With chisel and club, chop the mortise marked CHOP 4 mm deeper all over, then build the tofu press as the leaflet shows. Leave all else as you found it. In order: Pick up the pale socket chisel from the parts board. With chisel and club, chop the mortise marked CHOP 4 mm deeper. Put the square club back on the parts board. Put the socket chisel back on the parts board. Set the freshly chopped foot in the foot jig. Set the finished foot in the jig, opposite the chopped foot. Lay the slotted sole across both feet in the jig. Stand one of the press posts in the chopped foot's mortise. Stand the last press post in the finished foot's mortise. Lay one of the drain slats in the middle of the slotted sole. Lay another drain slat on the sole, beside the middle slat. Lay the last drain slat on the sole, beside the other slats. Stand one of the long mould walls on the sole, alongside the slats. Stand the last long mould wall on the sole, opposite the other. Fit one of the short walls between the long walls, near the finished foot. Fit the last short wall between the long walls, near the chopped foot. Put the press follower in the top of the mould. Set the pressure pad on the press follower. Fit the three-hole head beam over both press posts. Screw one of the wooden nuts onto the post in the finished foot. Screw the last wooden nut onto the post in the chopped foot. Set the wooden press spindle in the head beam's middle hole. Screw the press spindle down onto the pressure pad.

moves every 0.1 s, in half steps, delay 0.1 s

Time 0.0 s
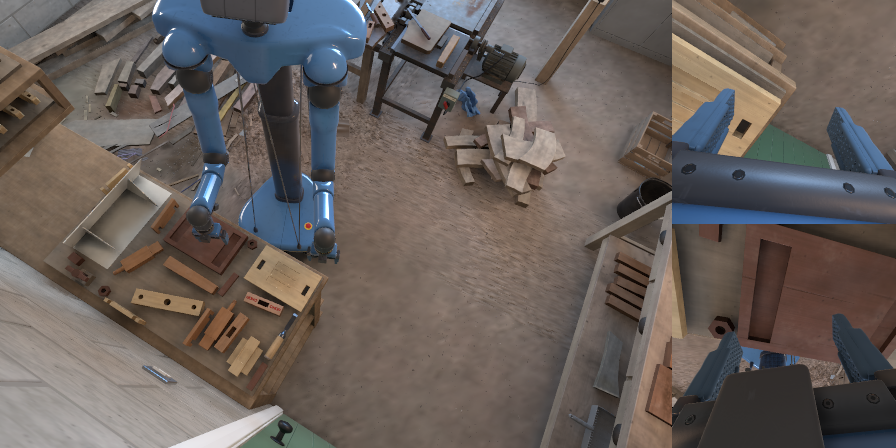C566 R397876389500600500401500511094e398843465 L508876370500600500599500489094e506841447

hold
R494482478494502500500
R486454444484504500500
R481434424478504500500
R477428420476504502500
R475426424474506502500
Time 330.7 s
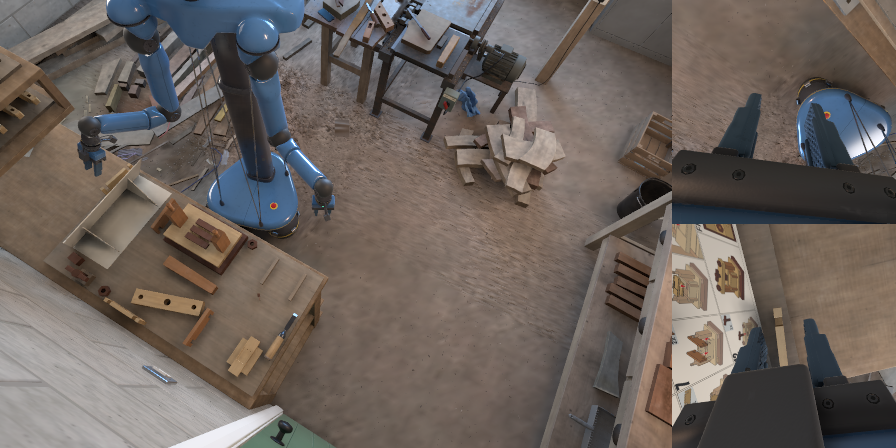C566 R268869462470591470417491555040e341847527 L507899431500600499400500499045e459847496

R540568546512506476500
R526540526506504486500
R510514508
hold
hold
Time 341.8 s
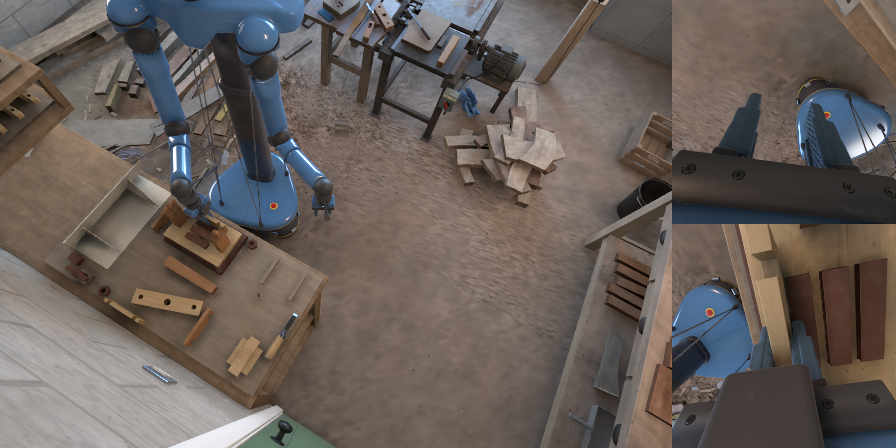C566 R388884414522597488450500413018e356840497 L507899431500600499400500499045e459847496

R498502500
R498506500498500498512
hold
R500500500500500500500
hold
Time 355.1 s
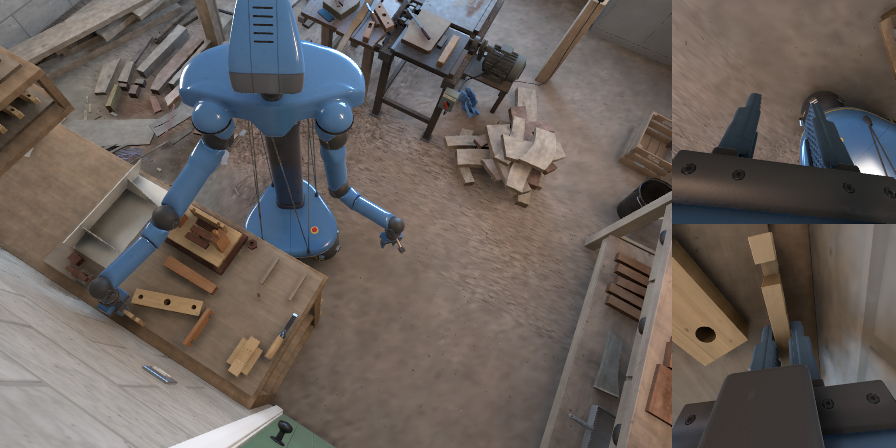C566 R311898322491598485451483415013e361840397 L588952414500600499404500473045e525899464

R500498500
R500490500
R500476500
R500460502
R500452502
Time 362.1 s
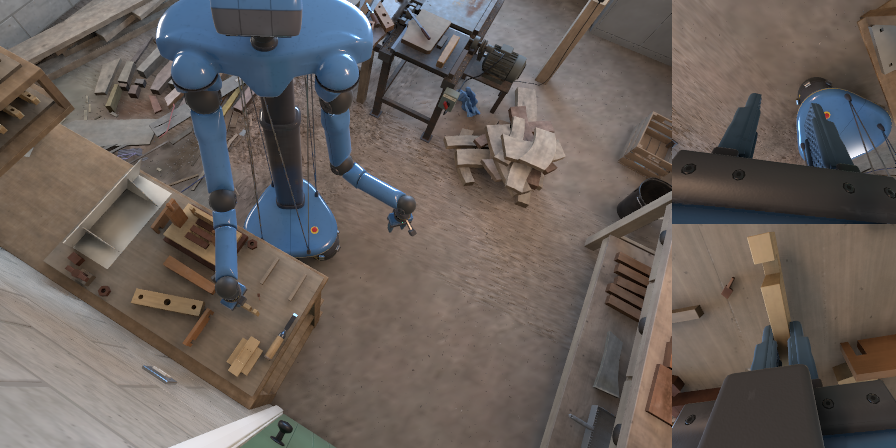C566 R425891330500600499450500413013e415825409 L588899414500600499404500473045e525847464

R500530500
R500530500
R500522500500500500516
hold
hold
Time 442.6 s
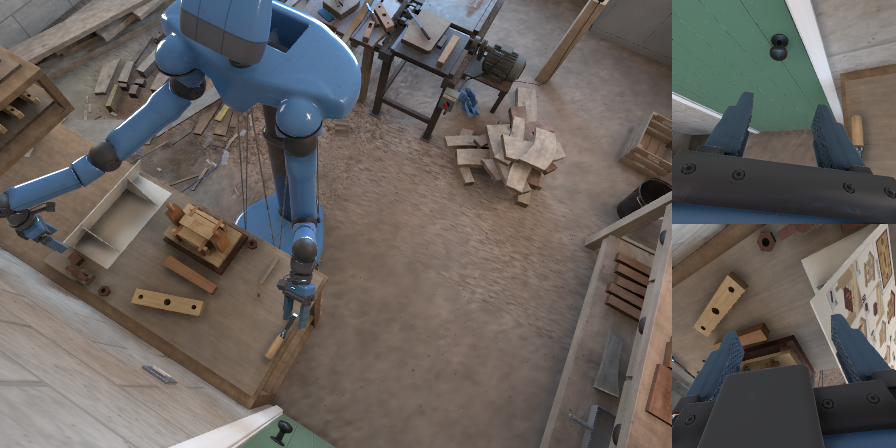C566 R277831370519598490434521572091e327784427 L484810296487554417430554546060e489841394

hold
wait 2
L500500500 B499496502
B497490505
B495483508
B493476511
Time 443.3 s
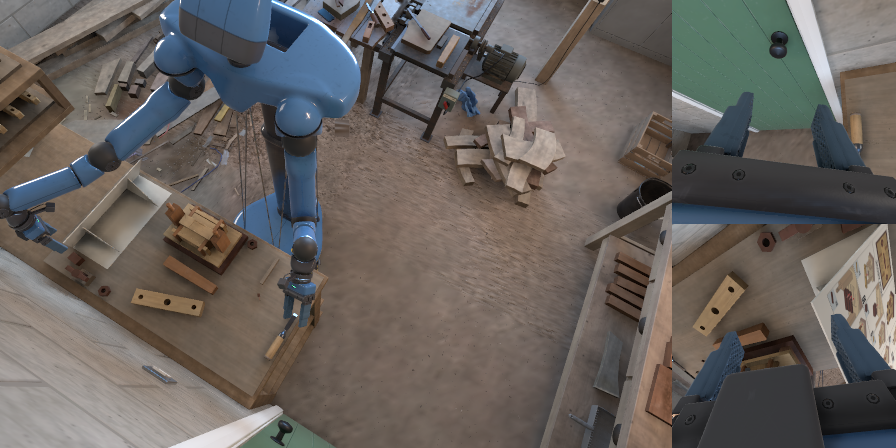C566 R276830369519598490433520571091e324784428 L484810299488554417429554545060e487841398

B492469514
B490464517
B489459519
B488455522
B487452523
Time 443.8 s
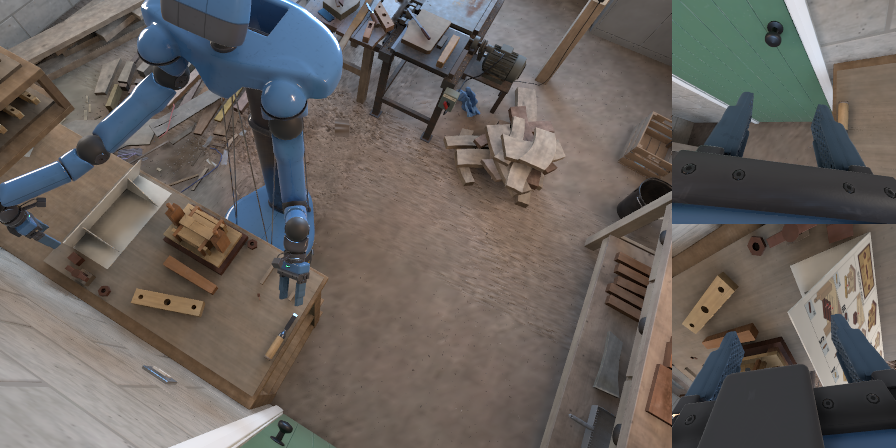C566 R268830373520598491428521566091e312784434 L480810317494554416426554540060e477841416

B486449524
B486448525
B487447525
B487448525
B487450524
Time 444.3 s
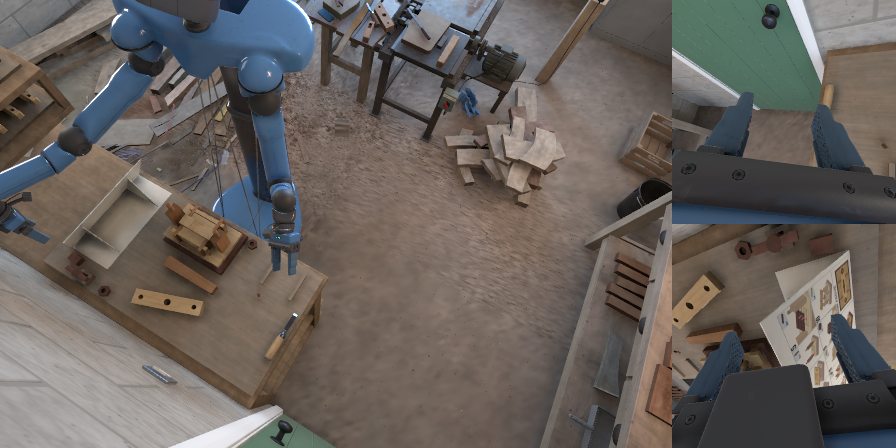C566 R258830377521598493423521560091e299784440 L474810339501554416423554534060e464841434

B487453523
B488455521
B489460519
B490465516
B492471514
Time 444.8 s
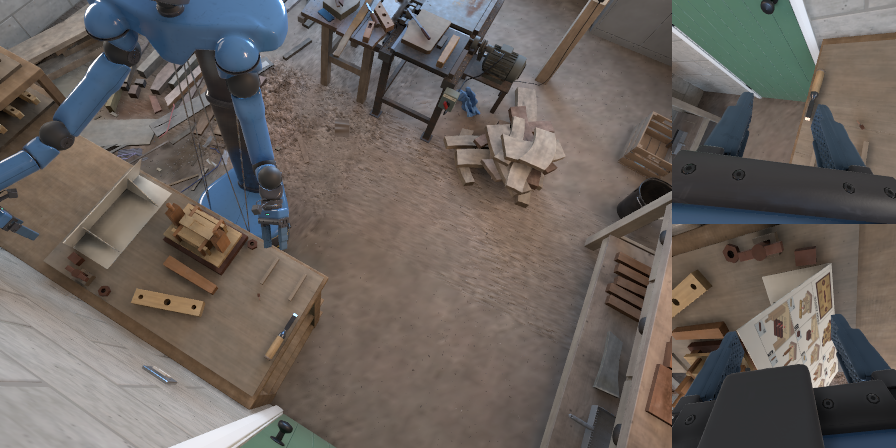C566 R248831379521598494418521553091e283784446 L466809359508554416421554527060e448841454

B494478511
B496485508
B497491504
hold
hold
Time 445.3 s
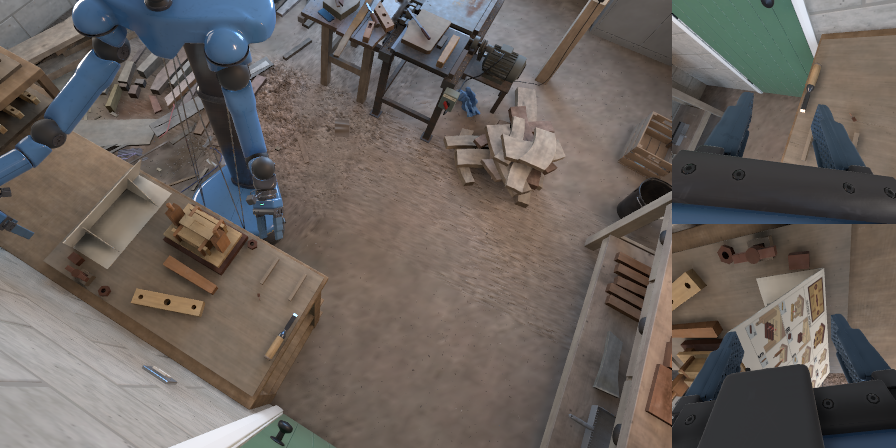C566 R244831380522598495417521551091e276784448 L463810366510554416420554525060e441841462

hold
hold
hold
hold
L500500502
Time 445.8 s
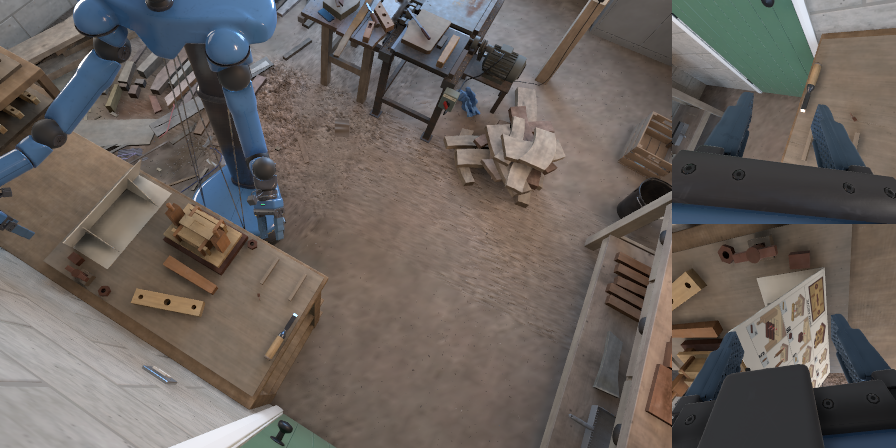C566 R244831380521598495417521551091e276784448 L463810366510554416420554525060e441841462

R502506500e500508500 L500508500e500508500
R502518500e500520500 L502518500e500518500
R500528500e500530500 L502528500e500530498
R500536500e500536500 L500536500e500538498
R500544500e500542500 L498544500e498542502
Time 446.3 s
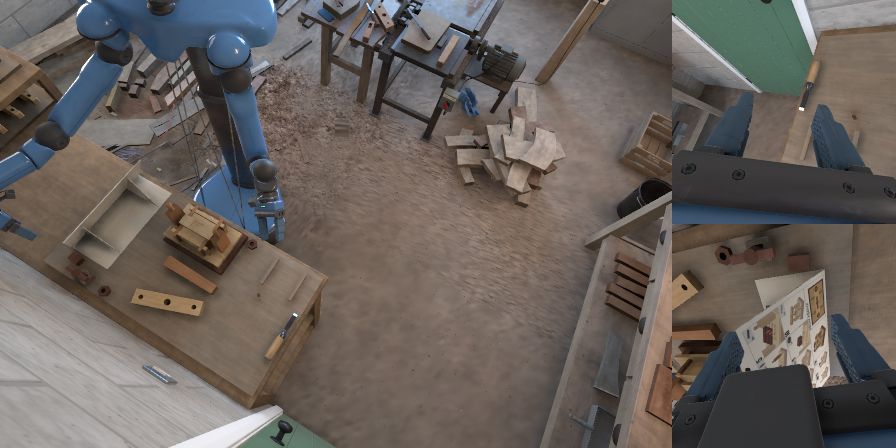C566 R244837380521598495417521551091e276790448 L463816366510554416420554525060e441847462

R500552500e500544500 L498550500e496544508
R500550500e500542500 L500548500e498544508
R500542502e500542500 L502542502e500542502
R500538502e500542500 L502540502e500540500
R500540500e500540500 L500540500e500540500
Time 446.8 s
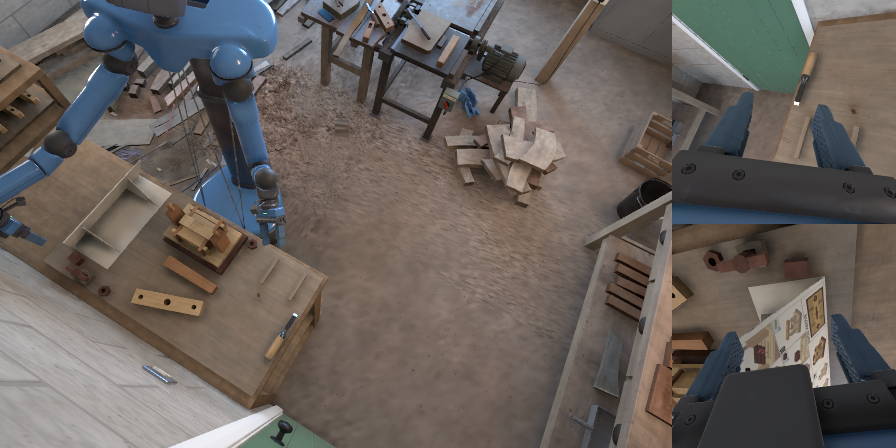C566 R244850380521598495417521551091e276802448 L463829366510554416420554525060e440859463

R500538500e500540500 L500538500e500540498
R500538500e500540500 L500538500e500540498
R500538500e500540500 L500538500e500540498
R500540500e500540500 L500540500e500540500
R500538502e500540500 L500538502e500540498
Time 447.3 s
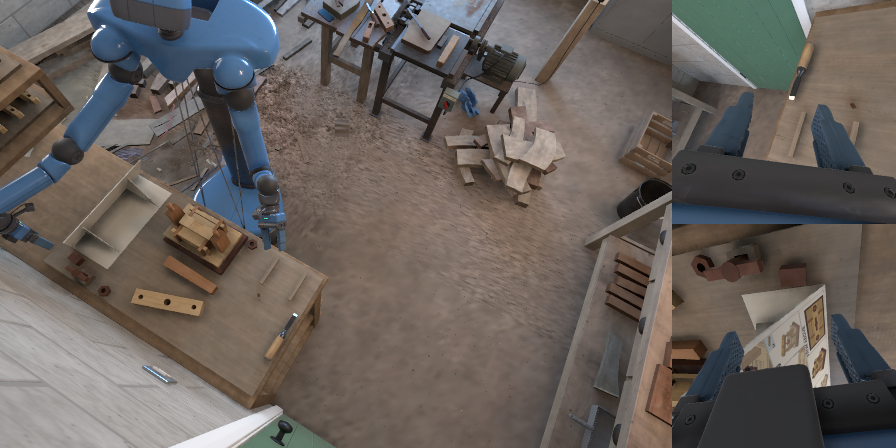C566 R244861379521598495417521551091e276813448 L463840366510554416420554525060e440870463

R500540502e500542500 L500540502e500540500
R500540500e500542500 L500540500e500540500
R500542500e500540500 L500542500e500540500
R500540500e500540500 L500540500e500540500
R500538500e500540500 L500538500e500540500
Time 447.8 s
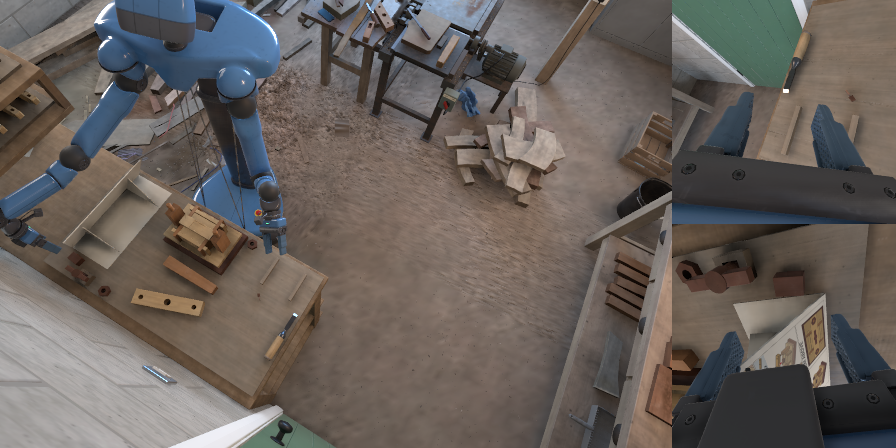C566 R244872380521598495417521551091e276824448 L463851366510554416420554525060e440881463

R500536500e500540500 L500536500e500540498
R500538500e500542500 L500538502e500540500
R500540500e500542500 L500540502e500540500
R500540500e500542500 L500540500e500540500
R500536500e500540500 L500536500e502540496
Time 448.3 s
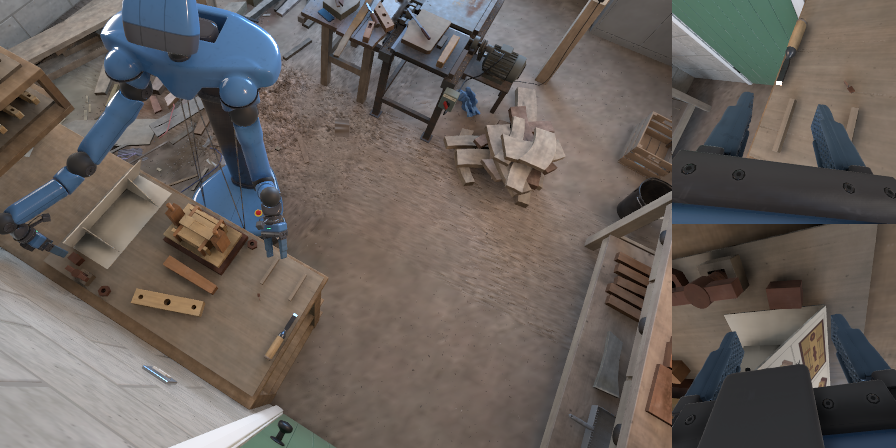C566 R244882380521598495417521551091e276833448 L463861366510554416420554525060e440890463

R500530502e500540500 L500530500e504538492
R502520502e500530500 L502522500e504528492
R500510500e500514500 L502510500e502514496
R500502500 L500502502
hold
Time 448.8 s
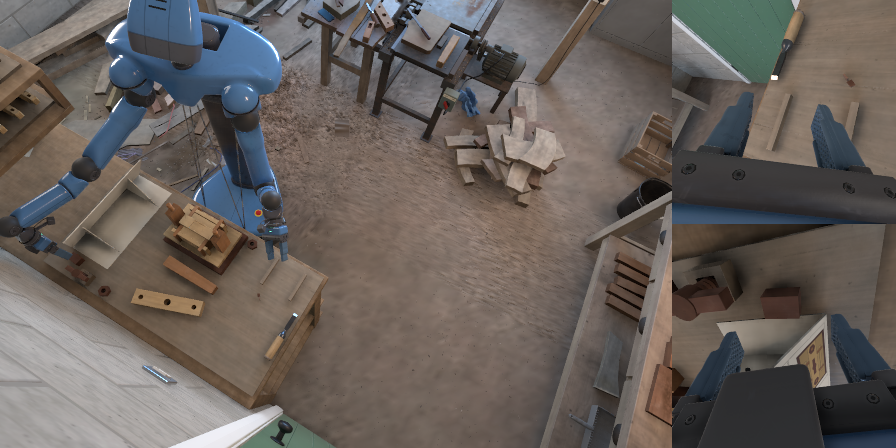C566 R244888379521598495417521551091e276841448 L463867366510554416420554525060e441898461

hold
L500502500
hold
R502514498
R508534496
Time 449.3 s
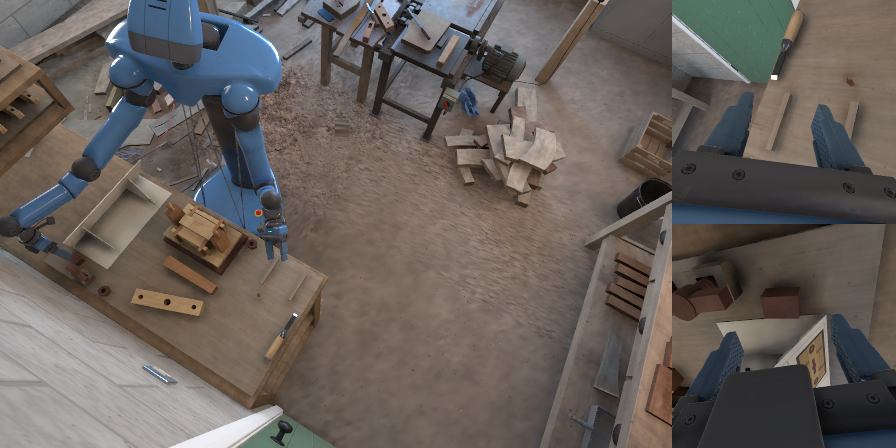C566 R244889379521598495417521551091e276841448 L463867366510554416420554525060e441898462

R510550496500498500500
R508554496
R506546496
R504536498
R500532500
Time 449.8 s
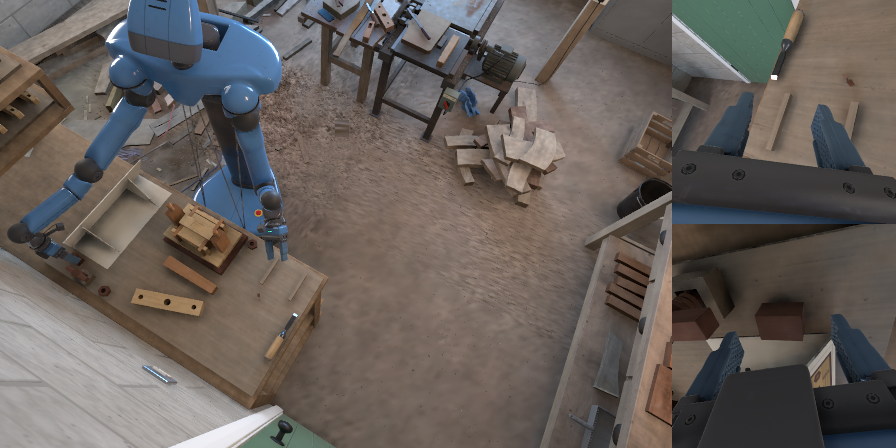C566 R246901378522598496416521550091e277843448 L463867366510554416420554525060e441898462

R500532500
R500522500
R500510500
hold
hold
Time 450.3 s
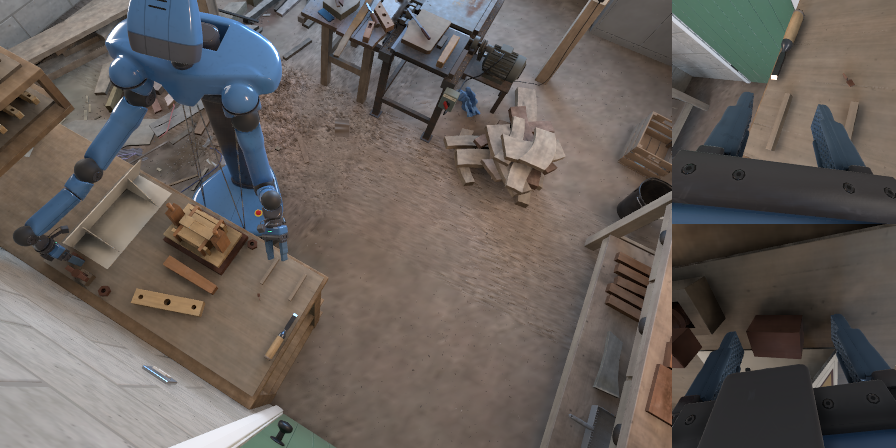C566 R246907378521598495416521550091e277843448 L463867366510554416420554525060e441898462

R500498502500500500460
R500500502500500500460
R498500500500500500460
hold
R500498500500500500460
R502500502500500500460
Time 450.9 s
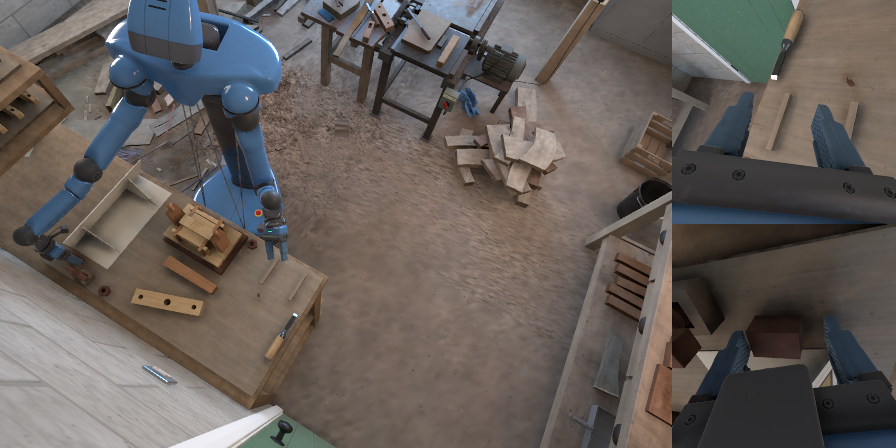C566 R246907378521598495416521550063e277843448 L463867366510554416420554525060e441898462

R500500502500500500460
R500500500500500500490
R500498500500500500490
R500490500500500500490
R500480500
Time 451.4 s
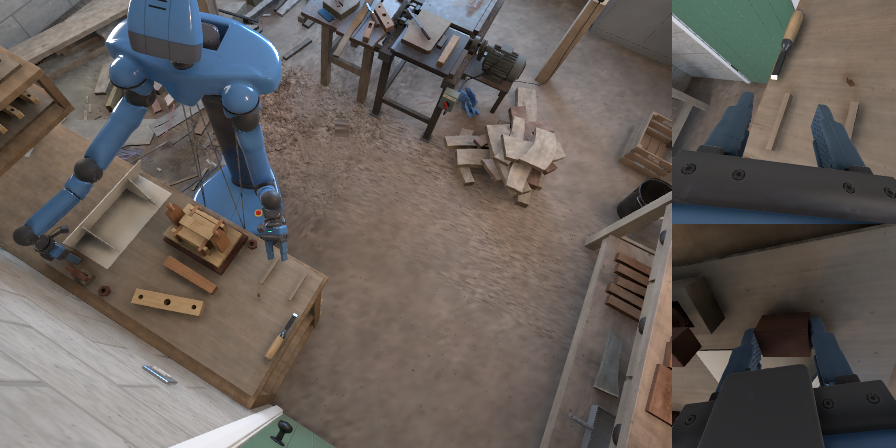C566 R246906378522598496416521550052e277843448 L463867366510554416420554525060e441898462

R500470500
R500464500
R500460494
R500460490
R500474492
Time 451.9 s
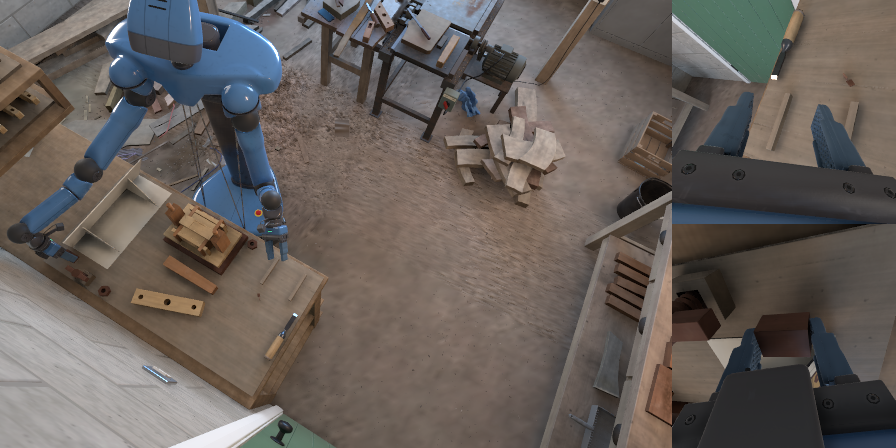C566 R246897377521598495416521550052e277840447 L463867366510554416420554525060e441898462

hold
hold
hold
hold
hold
R500494502 L500496500
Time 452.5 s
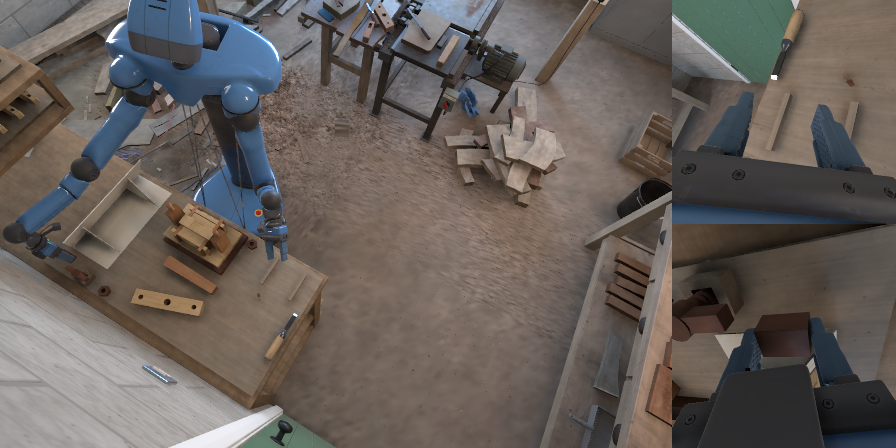C566 R246895377521598496416521550052e277839446 L463867366510554416420554525060e441898462

R500488502e500492500 L500488500e500488500
R500480500e500478500 L500478502e500478502
R500470500e500468500 L500470502e500470502
R500464502e500466500 L500466502e500464502
R500456502e500460500 L500458500e500460498
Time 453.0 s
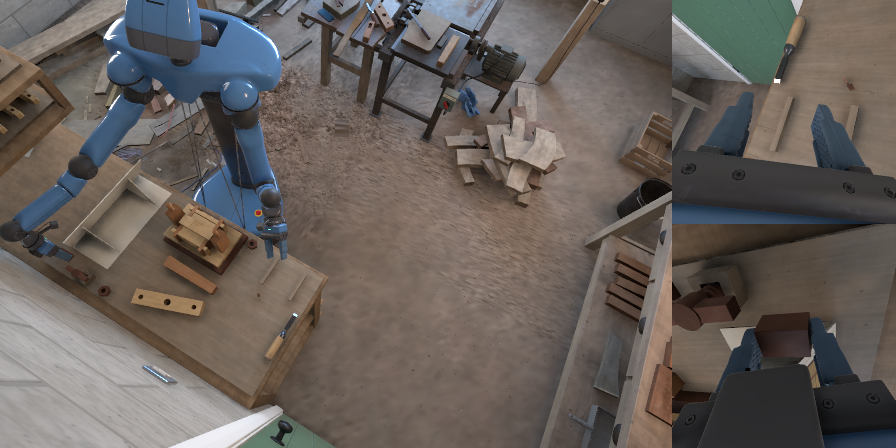C566 R246890377521598495416521550052e277835446 L463862366510554416420554525060e441894461

R500452500e500460500 L500452500e502456494
R500450500e500460500 L500450500e502456492
R502456500e500460500 L502456500e502458498
R502458500e500460500 L502458500e500458500
R500458500e500458500 L500458502e500458500
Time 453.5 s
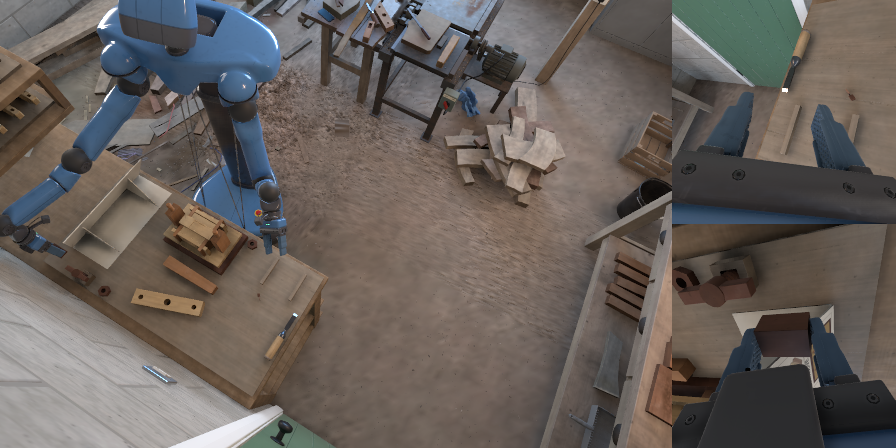C566 R246876377521598495416521550052e277822446 L463848366510554416420554525060e441880460

R500456500e500458500 L500456502e500458500
R500456502e500458500 L500456500e500458500
R500456502e500458500 L500456500e500458500
R500460500e500458500 L500460500e500460502
R500462500e500460500 L500462500e500460502
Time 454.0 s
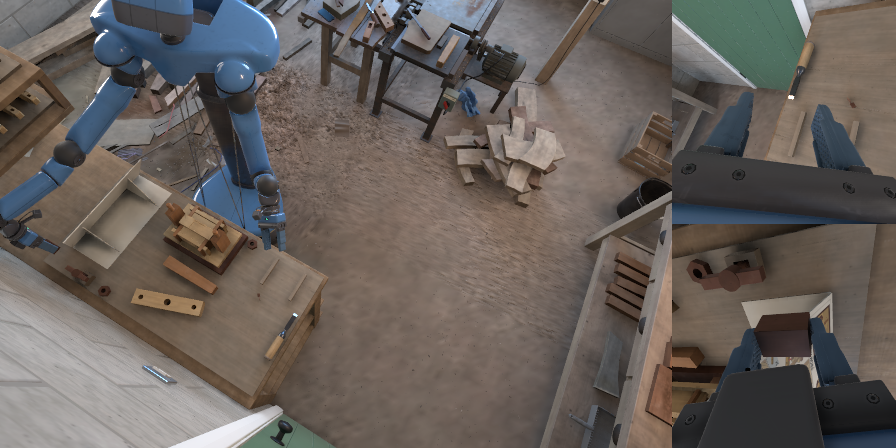C566 R246865377521598496416521550052e277810446 L463836366510554416420554525060e441869460

R500458500e500460500 L500460500e500460500
R500458500e500460500 L500458502e500460500
R500460500e500460500 L500460502e500460502
R500458502e500460500 L500458500e500460500
R500458502e500460500 L500460500e500460500
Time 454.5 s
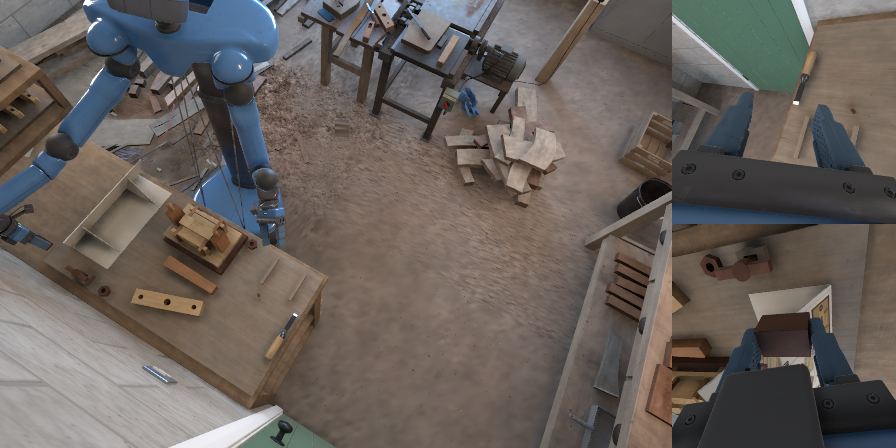C566 R246855377521598495416521550052e277801446 L463827366510554416420554525060e441860460

R500460500e500460500 L500460500e500460502
R500460500e500460500 L500460500e500460500
R500460500e500460500 L502460502e500460500
R500460502e500462500 L502460502e500460500
R500458502e500460500 L500460500e500460500
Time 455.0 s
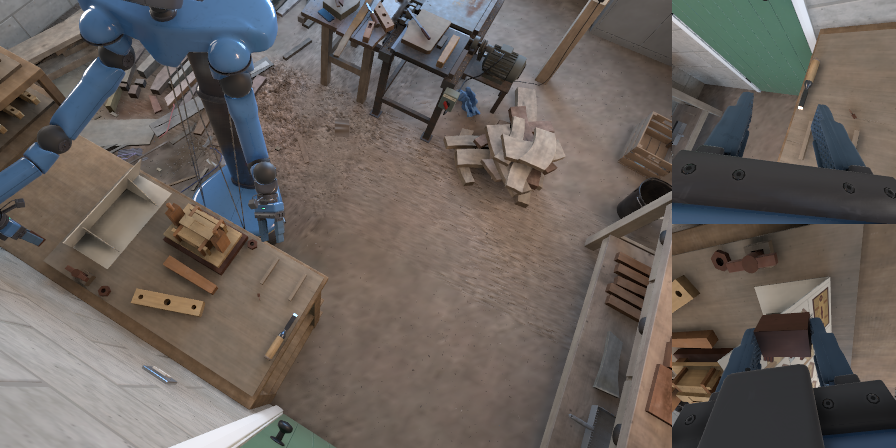C566 R246843377521598496416521550052e277788446 L463814366510554416420554525060e441847460

R500458500e500460500 L500460500e500460500
R500460500e500460500 L500460502e500462502
R500460500e500460500 L500460502e500460500
R500460500e500462500 L500460500e500460500
R500460500e500462500 L500460500e500460500
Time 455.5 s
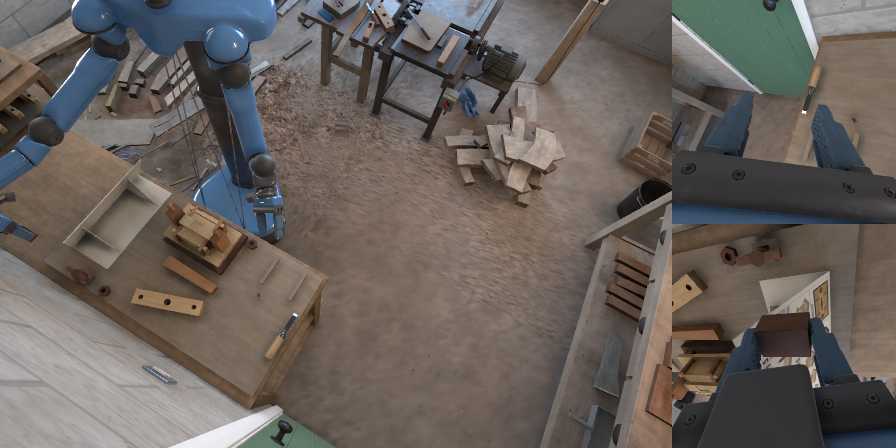C566 R246833377521598495416521550052e277779446 L463805366510554416420554525060e441838460

R502462502e500462500 L500462500e500460502
R500462502e500460500 L500462500e498460504
R500464500e500458500 L500464502e498460506
R500470500e500462500 L500472502e498466508
R500480500e500474500 L500480500e498476506
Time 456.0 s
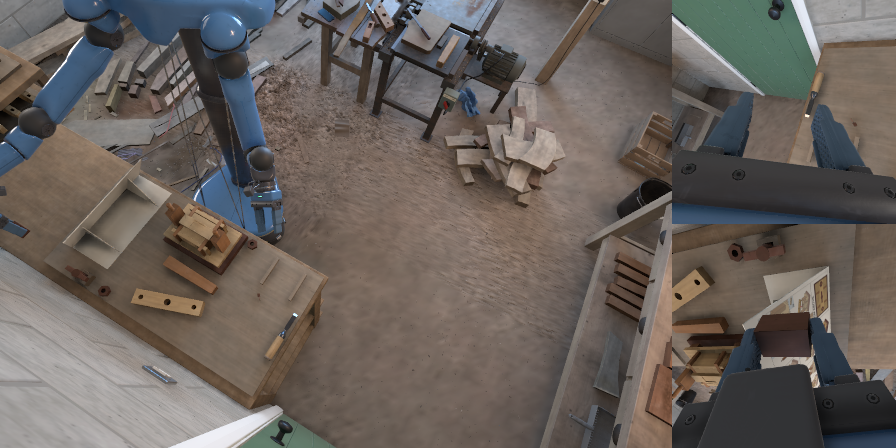C566 R246823377521598495416521550052e277768446 L463794366510554416420554525060e441827461

R500488502e500488500 L500488500e500488502
hold
R500498500
hold
hold
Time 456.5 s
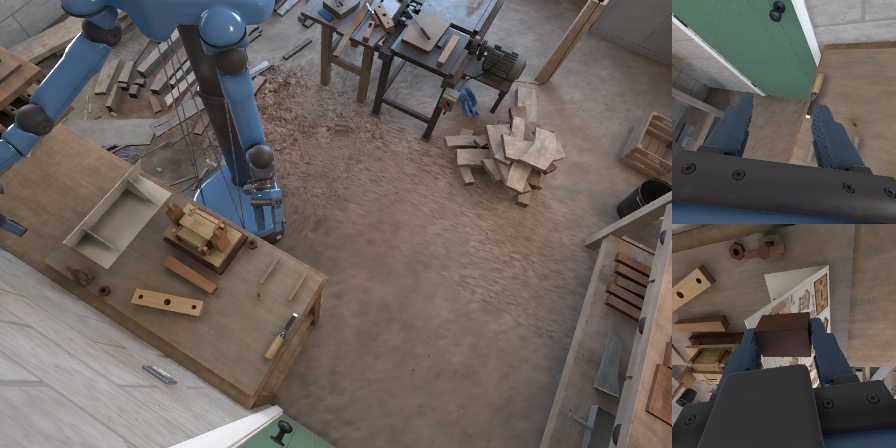C566 R246821377521598496416521550052e277765447 L463793366510554416420554525060e441824462

hold
R538510484
R576524467
R596532463
R596532467500500502500
R596532473
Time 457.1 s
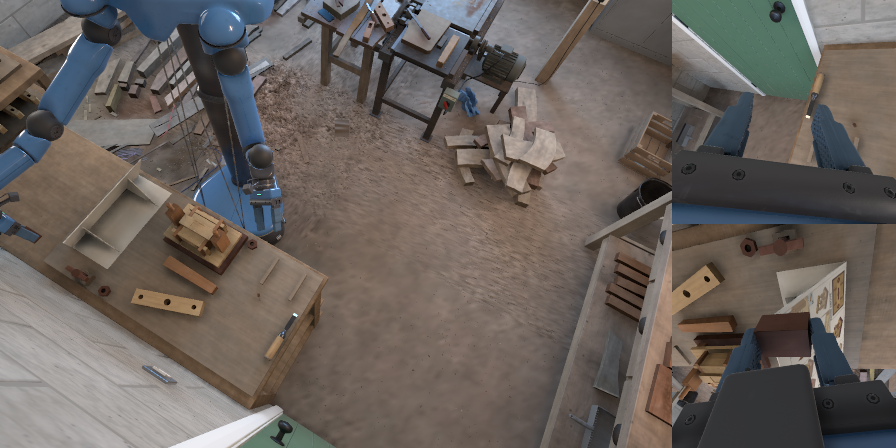C566 R262826370521598496416520550052e287773444 L463793366510554416420554525060e441824462

R594532479500498500500
R594532485
R596530489500500500500
R598530493
R598530497
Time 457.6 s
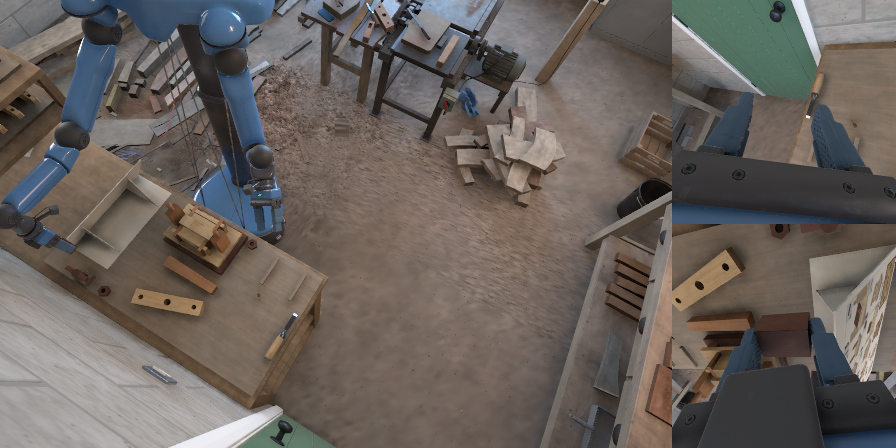C566 R285834366520598496416519550052e299782444 L463793366510554416420554525060e441824462

R598530501500500500500
R598530505
R596528511
R596528515
R596528521
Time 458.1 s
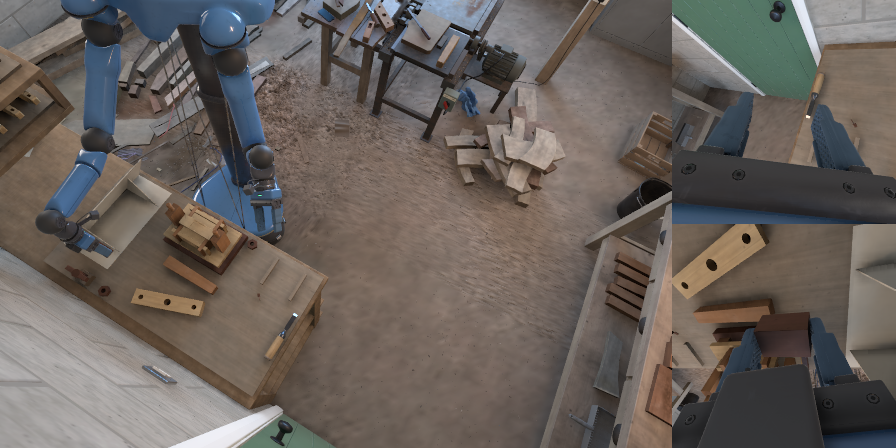C566 R315844366520598496415519550052e316795448 L463793366510554416420554525060e441824462

R596526525
R596526529
R594526531
R592524537
R590522543
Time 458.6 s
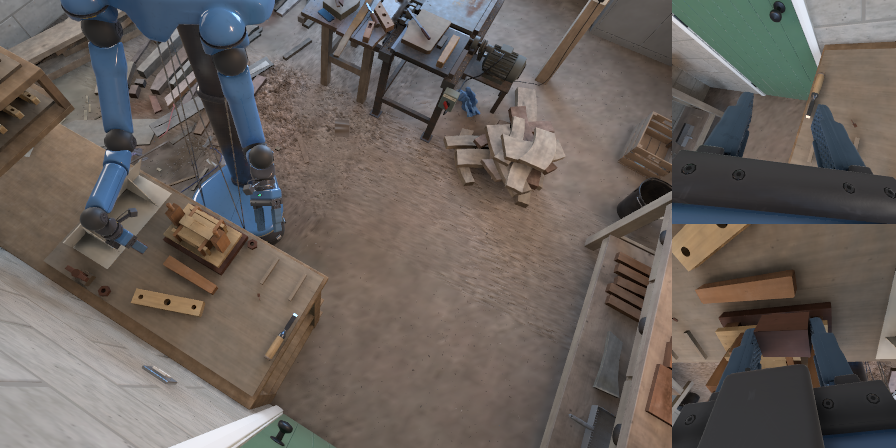C566 R339851373520598496415519550052e326803455 L463793366510554416420554525060e441824462

R590524547500498498500
R588522551
R584520557
R580520561
R578520565502500498500
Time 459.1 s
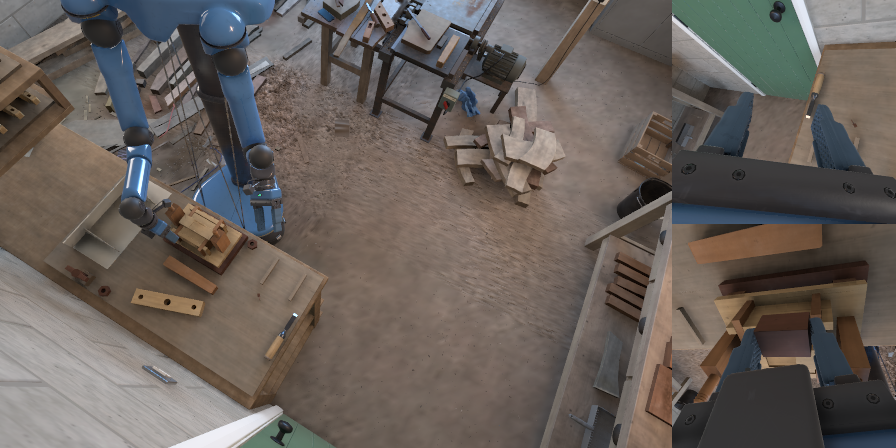C566 R365857388520598496415520549052e337814469 L463793366510554416420554525060e441824462

R574520563
R554524550
R534528536500500498500
R516520518
hold
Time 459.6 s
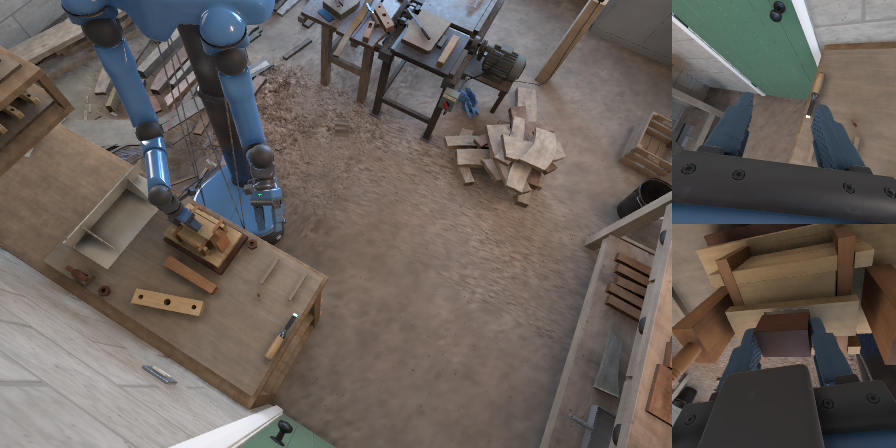C566 R380864401521598497416520550052e340818477 L463793366510554416420554525060e441824462

hold
hold
R500498500496498506500
R500498500492498514500
R500500498490500518500
